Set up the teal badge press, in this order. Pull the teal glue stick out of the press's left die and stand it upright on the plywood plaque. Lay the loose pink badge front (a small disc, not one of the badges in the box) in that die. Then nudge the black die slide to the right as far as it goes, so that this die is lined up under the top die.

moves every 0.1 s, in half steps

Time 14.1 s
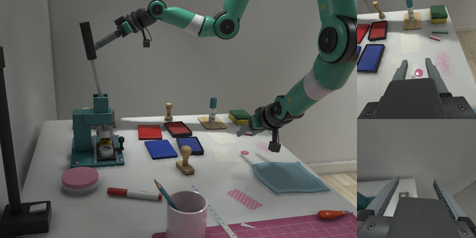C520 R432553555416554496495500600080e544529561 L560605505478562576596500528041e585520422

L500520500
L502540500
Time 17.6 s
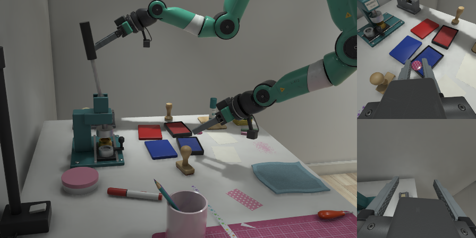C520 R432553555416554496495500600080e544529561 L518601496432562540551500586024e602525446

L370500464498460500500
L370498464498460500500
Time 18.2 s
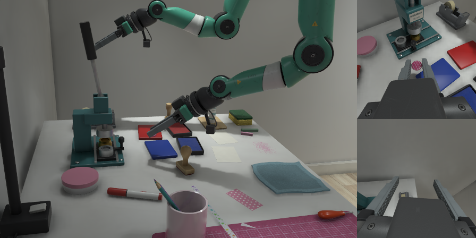C520 R432553555416554496495500600080e544529561 L484601487423562515518500598024e582533460

L375500468498468500500
L383498471498470500500
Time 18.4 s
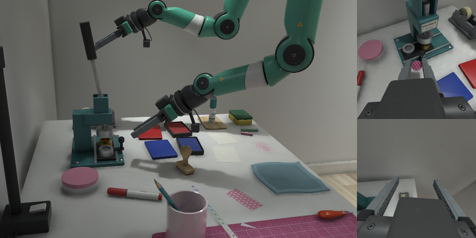C520 R432553555416554496495500600080e544529561 L472601484422562506508500600024e572533463

L406498476500476500500
L432498483500484500500
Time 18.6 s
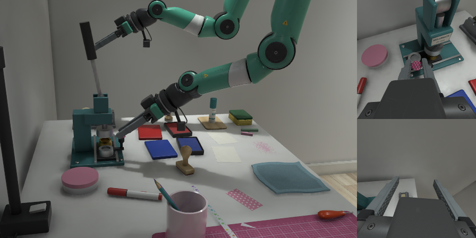C520 R432553555416554496495500600080e544529561 L463601482421562500500500600024e563532466

L463500491
L484500496500496500500
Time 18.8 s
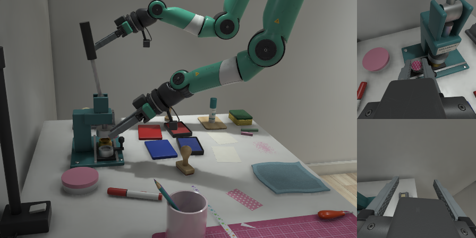C520 R432553555416554496495500600080e544529561 L458601480421562497497500600024e558532467

hold
hold
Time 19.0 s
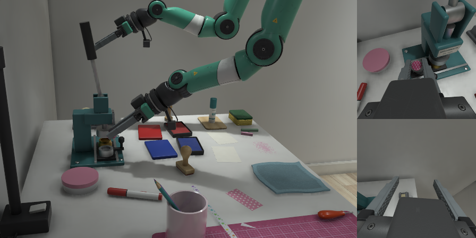C520 R432553555416554496495500600080e544529561 L458601480421562497496500600024e557531468

hold
L490512501
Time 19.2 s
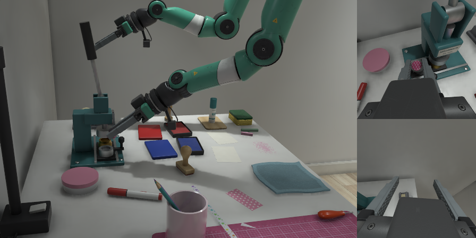C520 R432553555416554496495500600080e544529561 L458601480421562497496500600024e557531468

L480524500
L474536499
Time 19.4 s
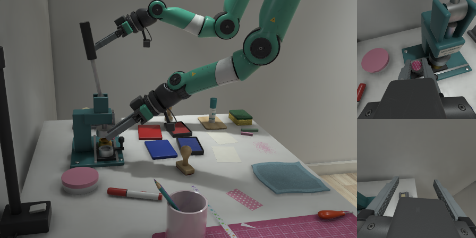C520 R432553555416554496495500600080e544529561 L457602480421561497496500600024e554531468

L480540500
L488536500
